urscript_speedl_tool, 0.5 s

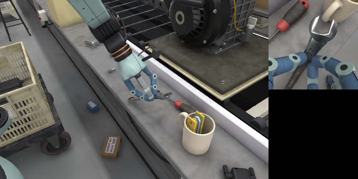R 18 428 475, 47 84 -28, -64 10 -76, 5, tips 0 -20 146, 5 2 146, -6 2 146. Camera 521, -5 64 77, 100 7 0

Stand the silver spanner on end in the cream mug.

speedl(in_tool([0.036, -0.006, -0.057, 0.06, 0.68, -0.05]), a=5)
rq_move(245)
set_thumb([0.000, 0.000, 0.000])
set_index([0.000, 0.000, 0.000])
set_middle([0.000, 0.000, 0.000])
